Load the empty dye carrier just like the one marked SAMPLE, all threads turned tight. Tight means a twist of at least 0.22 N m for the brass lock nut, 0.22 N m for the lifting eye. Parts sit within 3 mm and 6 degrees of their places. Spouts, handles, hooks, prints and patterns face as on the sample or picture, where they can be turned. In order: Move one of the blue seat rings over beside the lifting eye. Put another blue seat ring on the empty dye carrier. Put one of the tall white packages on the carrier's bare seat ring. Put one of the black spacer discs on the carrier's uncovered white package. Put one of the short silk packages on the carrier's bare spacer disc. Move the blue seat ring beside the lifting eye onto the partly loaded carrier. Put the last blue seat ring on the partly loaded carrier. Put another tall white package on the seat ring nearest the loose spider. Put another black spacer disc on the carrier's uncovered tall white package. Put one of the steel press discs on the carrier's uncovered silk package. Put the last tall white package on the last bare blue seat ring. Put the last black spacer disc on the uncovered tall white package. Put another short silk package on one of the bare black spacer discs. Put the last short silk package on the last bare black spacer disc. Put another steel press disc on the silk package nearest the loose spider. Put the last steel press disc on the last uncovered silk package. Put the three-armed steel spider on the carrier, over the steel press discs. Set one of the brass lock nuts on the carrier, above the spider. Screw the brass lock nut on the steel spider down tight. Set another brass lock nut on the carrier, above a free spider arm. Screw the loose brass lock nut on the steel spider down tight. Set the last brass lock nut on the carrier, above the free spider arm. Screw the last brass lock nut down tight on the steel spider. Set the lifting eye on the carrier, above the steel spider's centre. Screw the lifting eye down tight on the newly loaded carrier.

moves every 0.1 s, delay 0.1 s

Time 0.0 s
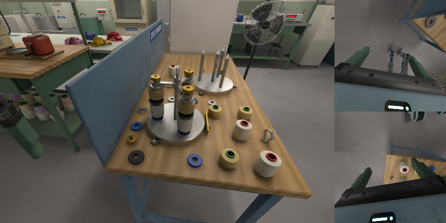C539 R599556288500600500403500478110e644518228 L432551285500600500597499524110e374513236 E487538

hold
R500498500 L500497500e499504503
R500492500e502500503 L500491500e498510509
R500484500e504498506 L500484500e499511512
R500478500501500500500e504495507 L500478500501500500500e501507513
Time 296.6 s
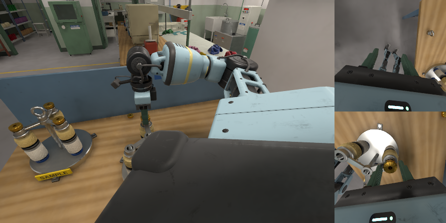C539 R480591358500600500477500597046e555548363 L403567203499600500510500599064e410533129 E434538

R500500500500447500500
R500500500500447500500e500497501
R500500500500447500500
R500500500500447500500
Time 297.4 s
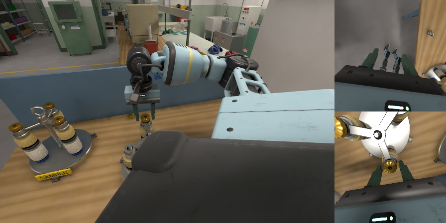C539 R480591358500600500402500478046e555548363 L403567203499600500510500599064e410533129 E434538

R500500500500447500500
R500500500500449499500
R500500500500457500500
R500500500500468500500
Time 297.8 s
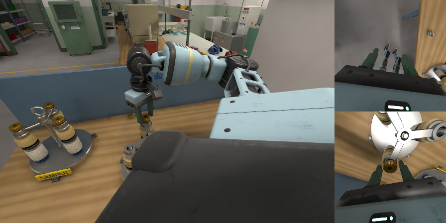C539 R480591358500600500446500416046e555548363 L403567203499600500510500599064e410533129 E434538

R500500500500483500500
R500500500500494500500
hold
hold
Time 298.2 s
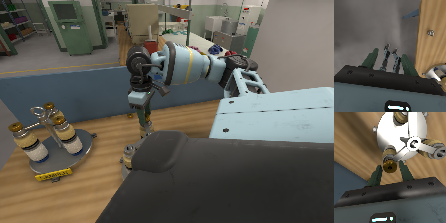C539 R480591358500600500473500404046e555548363 L403567203499600500510500599064e410533129 E434538

R500500500500512500460
R500500500500526500460
R500500500500539500460
R500501500500547500490
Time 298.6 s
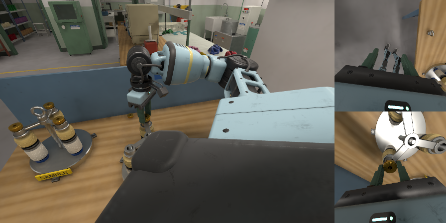C539 R480591358500600500456500410035e555548363 L403567203499600500510500599064e410533129 E434538

R500501500500551500490
R500501500500553500490
R500501500500553500500e500497501
R500501500500553500500
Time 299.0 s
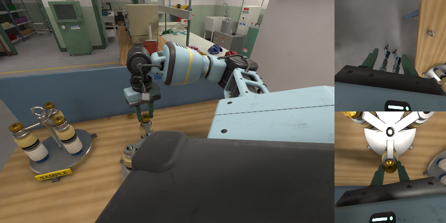C539 R480591358500600501407500462034e555549363 L403567203499600500510500599064e410533129 E434538

R500501500500553500500
R500501500500553500500
R500501500499553500500
R500501500500553500500
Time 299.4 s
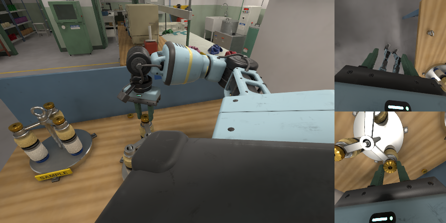C539 R480591358500600501408500539034e555548363 L403567203499600500510500599064e410533129 E434538

R500501500500552500500
R500501500500552500500
R500501500500553501500
R500501500500553501500
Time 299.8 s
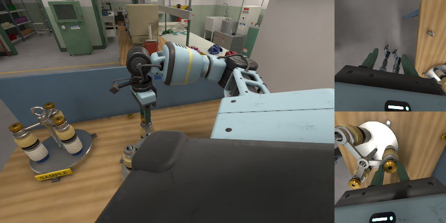C539 R480591358501600500461500592034e555548363 L403567203499600500510500599064e410533129 E434538

R500501500500553500500
R500501500500553500500
R500501500500553500500
R500501500500553500500
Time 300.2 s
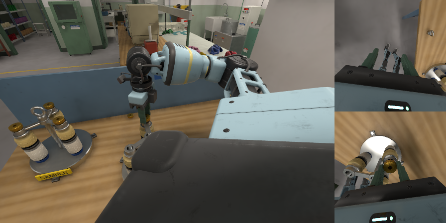C539 R480591358500600500538500593034e555548363 L403567203499600500510500599064e410533129 E434538

R500501500500553500500
R500501500500553500500
R500501501500552500500e501496501
R500501501500552500500
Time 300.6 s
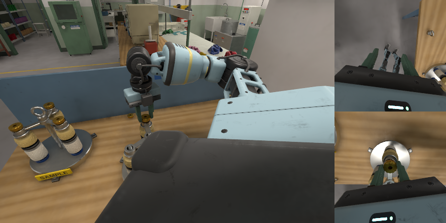C539 R480591358500600500592499539034e555549363 L403567203499600500510500599064e410533129 E434538

R500501501500553501500
R500501501500553501500
R500501501500553500500
R500501501500551500500
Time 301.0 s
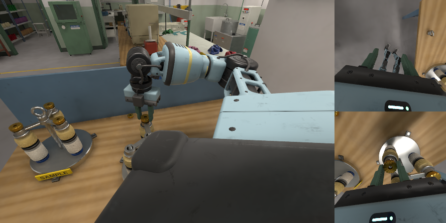C539 R480591358500600500593500463034e555548363 L403567203499600500510500599064e410533129 E434538

R500501501500543500500
R500501500500531500512
R500501500500507500500
R500500500500482500500
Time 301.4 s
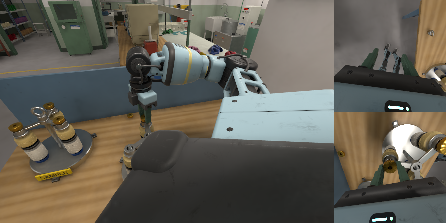C539 R479591358500600500554500416035e555548363 L403567203499600500510500599064e410533129 E434538

R500499500500463501500
R500500500500452500500
R500500500500448500500
R500500500500447500500
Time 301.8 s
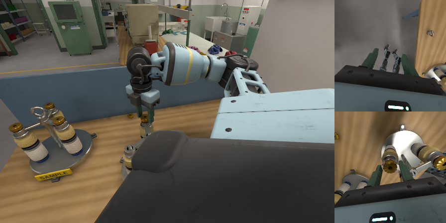C539 R480592358500600500586500448046e555548363 L403567203499600500510500599064e410533129 E434538

R500500501500447500500
R500500500501447500500
R500500500500447500500
R500500500500448500500
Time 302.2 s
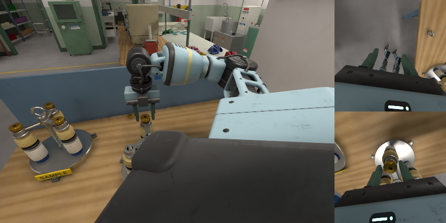C539 R479592358500600500597500524046e555548363 L403567203499600500510500599064e410533129 E434538

R500500500500448500500
R500500500500447500500
R500500500500447500500
R500500500500447500500
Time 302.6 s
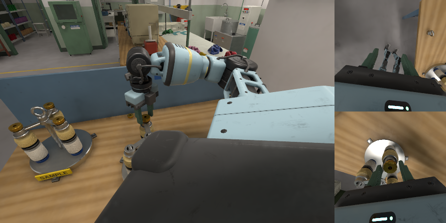C539 R480592358500600500552500585046e555549363 L403567203499600500510500599064e410533129 E434538

R500500500500447500500e501497501
R500500500500448500500
R500500500500448500500
R500500500500447500500
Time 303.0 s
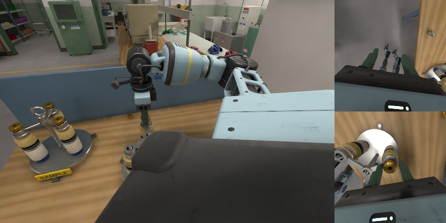C539 R480591358500600500477500597046e555548363 L403567203499600500510500599064e410533129 E434538

R500500500500447500500
R500500500500447500500
R500500500500447500500
R500500500500448500500
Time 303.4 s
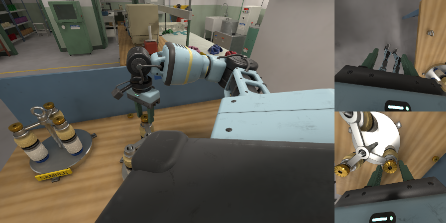C539 R480591358500600500415500553046e555548363 L403567203499600500510500599064e410533129 E434538

R500500500500448500500
R500500500500447500500
R500500500500447500500
R500500500500447500500
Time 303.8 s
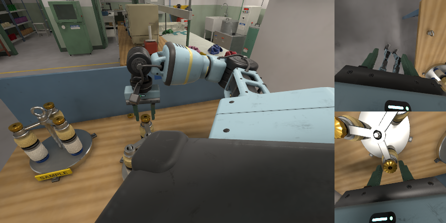C539 R480591358500600500402500478046e555548363 L403567203499600500510500599064e410533129 E434538

R500500500500447500500
R500500500500449500500
R500500500501457500500
R500500500501468500500
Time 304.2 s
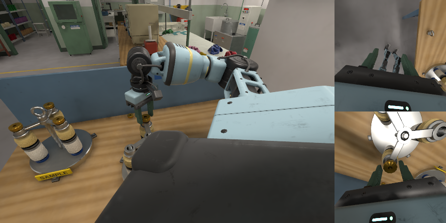C539 R480591358500600500446500416046e555549363 L403567203499600500510500599064e410533129 E434538

R500500500500482500500
hold
hold
hold
